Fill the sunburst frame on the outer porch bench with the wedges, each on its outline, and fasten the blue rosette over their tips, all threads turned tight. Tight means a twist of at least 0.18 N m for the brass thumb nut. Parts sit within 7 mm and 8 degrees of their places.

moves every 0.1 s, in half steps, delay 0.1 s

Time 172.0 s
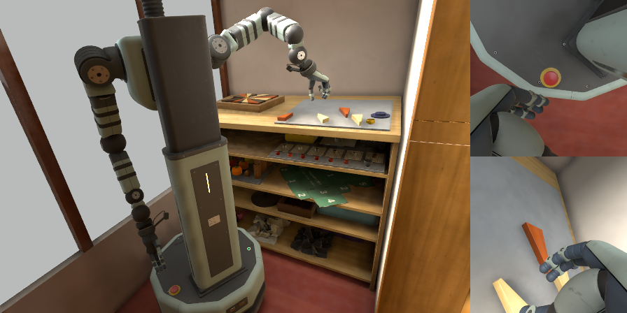C524 R581559521500600500598500520040t512513605i520566605m506566605r492534555e535479561 L410679434549539422521408467081t513510603i518411604m503410605r489410602e373573483

R504532492e507526502
hold
hold
R497498500500500500500
hold
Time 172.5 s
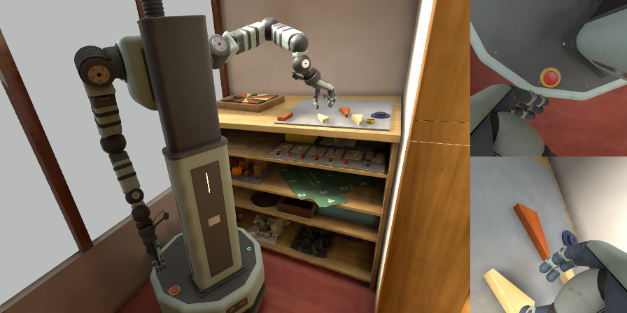C524 R584566518500600500599500512040t512513605i520566605m506566605r492534555e537487561 L410679434549539422521408467081t513510603i518411604m503410605r489410602e373573483

hold
R497500500
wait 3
R495524494500504500500t500504500i500497501m500496500e503518503
R494548492500508500500t500506500i500495501m500495500
R496552493i500495500m500495500
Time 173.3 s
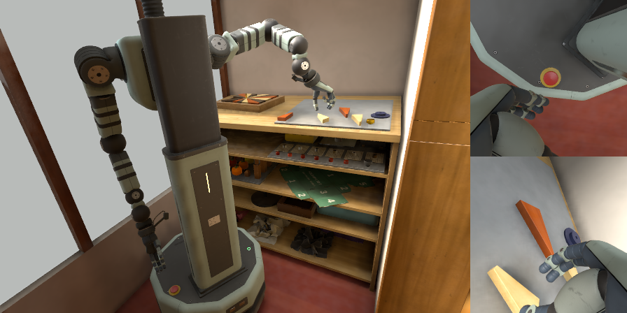C524 R583570517500600500599500510037t512515605i520565606m506564605r492534555e538488561 L410679434549539422521408467081t513510603i518411604m503410605r489410602e373573483

R499542496t500505500i500493500m500495500
R499522498t500505500i500493500m500495500
Rt500506500i500494500m500495500
Rt500506500i499493500m500495500
Rt500501500i500493500m500499500
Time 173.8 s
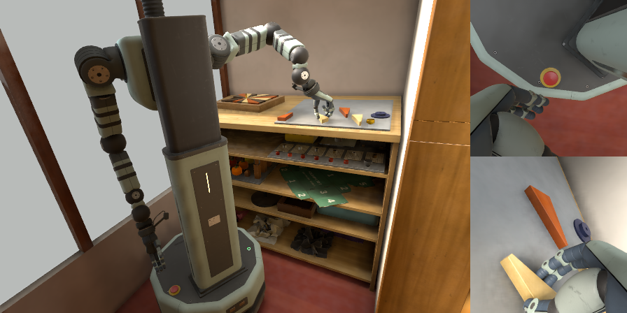C524 R583577517500600500600500509022t513521605i520556606m506557606r492534555e539491560 L411679434549539422521408467081t513510603i518411604m503410605r489410602e373573483

Rt500504499i499497499m500498499
Rt501510497i499497498m500496498r500500499
Rt502515496i499496498m500495498r500500497
R499494498t502515496i499495498m499494498
R499472498i499494498
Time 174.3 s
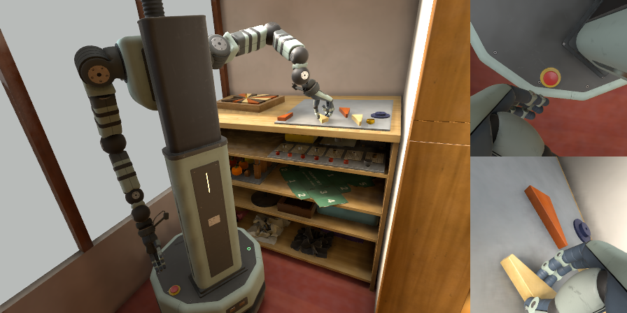C524 R583577517500600500600500509020t513523605i520554606m506557605r492534553e539491560 L411679434549539422521408467081t513510603i518411604m503410605r489410602e373573483

R496446501500502500500r500500498
R483420514502506499500t501513497m500494498r500500498
R469408531502512499500
R447422558502520499500r500500498
R428446582500528500500
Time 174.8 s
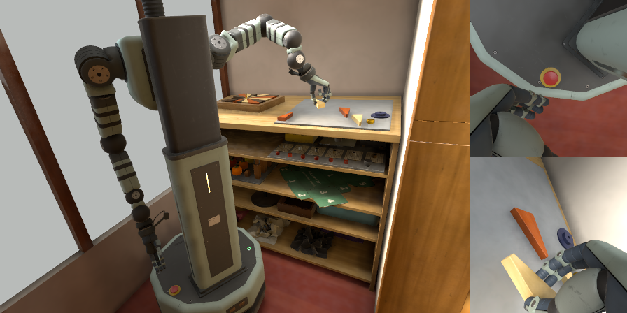C524 R580562520500600500600500504020t513523605i520554605m505557605r492534551e532482566 L411679433549539422521408467081t513510603i518411604m503410605r489410602e373573483

R415474595501532502500e339442582
R411490599501532502500t500513496r500501498
R412498598500534500500
R412500598500534500500
R412500598503534500500
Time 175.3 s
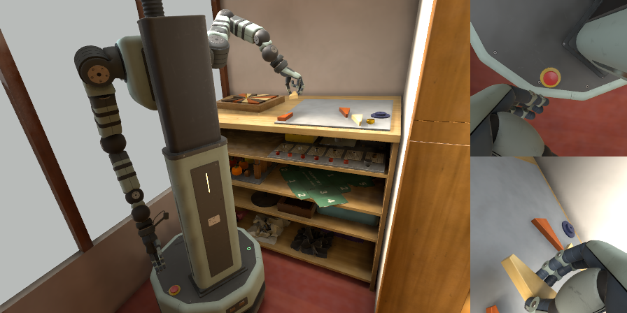C524 R557555546500600499596500473020t512523605i520554605m505557605r492535548e490472585 L410679434549539422521408467081t513510603i518411604m503410605r489410602e373572483

R412500598503534500500r499501499
R412500598503534500500
R412500598503536500500e392508465
R412500598501536502500
R411500596501534502500
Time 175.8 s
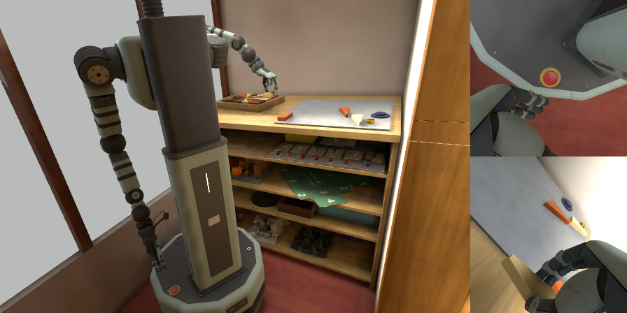C524 R533555572500600500584500445020t512523605i520554605m505557605r491536547e451476583 L410679434549539422521408467081t513510603i518411604m503410605r489410602e373573483

R413500595501534502500
R413500595501536502500
R414502596501536502500
R413502595501536502500
R414502594501536502500
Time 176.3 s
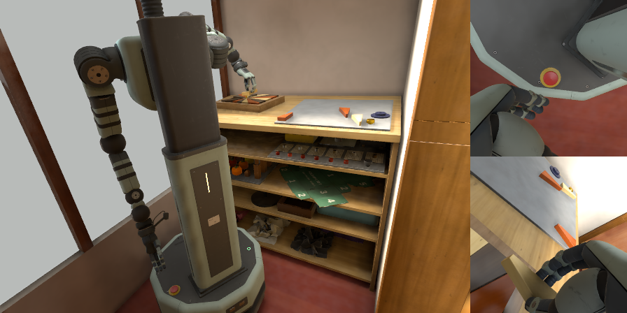C524 R510555598500600500563500422020t512523605i520554605m505557605r491536547e447470578 L410679434549539422521408467081t513510603i518411604m503410605r489410602e373573483

R417502594502534499500
R422512587502532499500e583502530
R431524574501528502500e574522532
R452536549501520502500e547536528
R475544523501510502500
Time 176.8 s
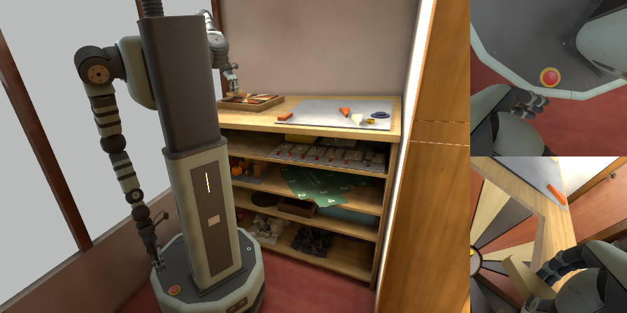C524 R490559620500600500539500408020t512523605i520554605m505557605r491536547e465469584 L411679434549539422521408467081t513510603i518411604m503410605r489410602e373572483

R490528506
R499510498
hold
hold
hold
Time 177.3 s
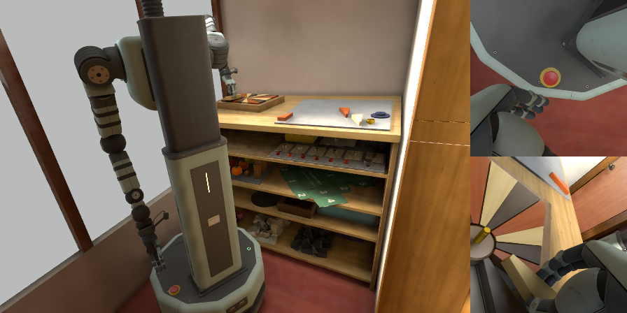C524 R488564622500600500536500407020t512523605i520554605m505557605r491536547e468474587 L410679434549539422521408467081t513510603i518411604m503410605r489410602e373573483

hold
R497500497500498503500
R496504495496496508500
R497512497495496512500
R503516497496498511500
R507510499498500507500
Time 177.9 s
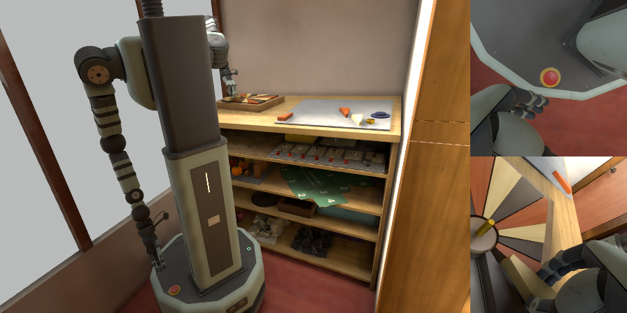C524 R487566622493600497539500408020t512523605i520554605m505557605r491536547e470475587 L410679434549539422521408467081t513510603i518411604m503410605r489410602e373573483

R508504501
R510500502
R510498502
R513498502
R513498502t502512497m500493498
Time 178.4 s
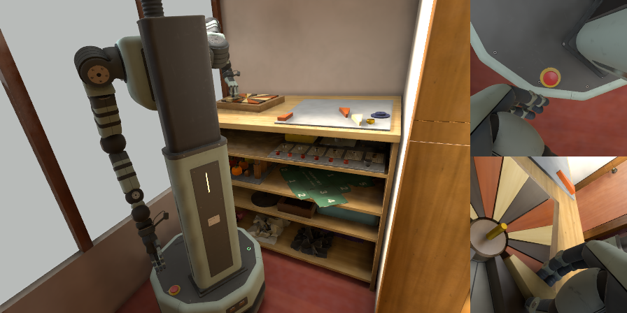C524 R490567623491600497538500408020t512523605i520554605m505557605r491536547e473477589 L410679434549539422521408467081t513510603i518411604m503410605r489410602e373573483

R508500501502500493500
R500500497505500488500
R497500497505500488500
hold
hold
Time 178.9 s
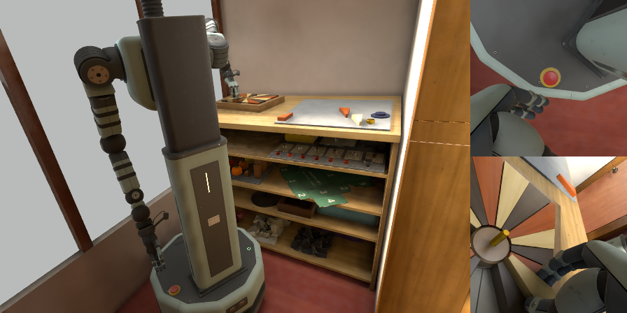C524 R491567624498600499538500408020t512523605i520554605m506556605r491536547e470478588 L410679434549539422521408467081t513510603i518411604m503410605r489410602e373573483

hold
Rt501506499i500497500m500497499
Rt501500500i500501500m500499500
Rt500499500m500501500
hold
Rt500499500i500501500m500501500
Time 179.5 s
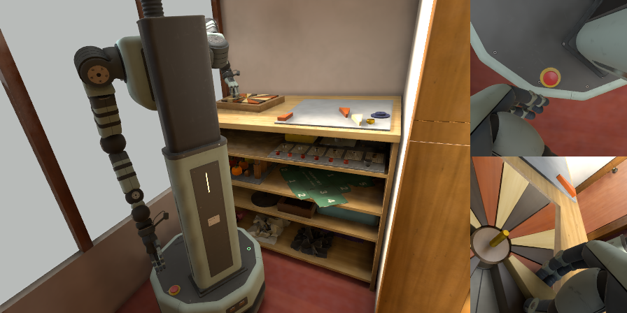C524 R491567624498600499538500408023t512521605i520555605m506557606r491536547e470478588 L410679434549539422521408467081t513510603i518411604m503410605r489410602e373573483

Ri500502500m500502500
Rt500495500i500505500m500505500
Rt500493500i500508500m500508500r500499504
Rt501492500i500509500m500508500r501498505
Rm500504500r501498507
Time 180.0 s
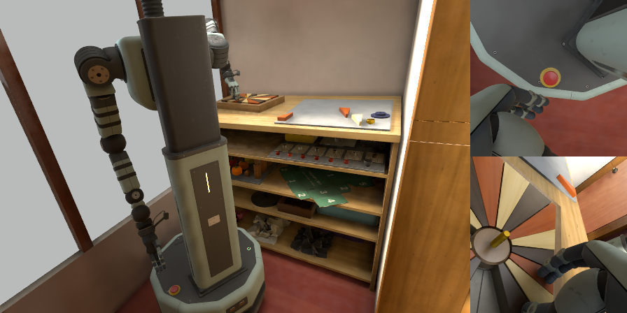C524 R491568624498600499538500408034t512516605i520562605m506564606r491535549e470478588 L410679434549539422521408467081t513510603i518411604m503410605r489410602e373573483

hold
Rr500500503
Rr500500502
hold
R502484496
R502460493
